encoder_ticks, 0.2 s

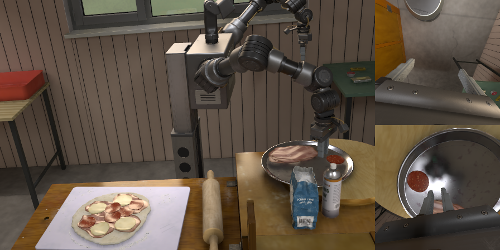R joints -44 136 15 87 -50 34 -23, 524 -529 185, 1 3 -100, -54 -84 -4, 19. L joints 139 36 -125 110 -74 35 157, 478 297 308, 0 0 -100, 0 100 0, 110. Torso joints 768. Base. Camera 378 -1934 978, -22 88 -43, 98 20 -9
1544,3596,2222,3041,1479,2433,1792,19,3628,2458,631,3304,1201,2442,3837,110,768,0,0,2048

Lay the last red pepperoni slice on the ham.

1490,3605,2252,3006,1518,2428,1811,19,3629,2459,631,3306,1200,2442,3838,110,768,0,0,2048
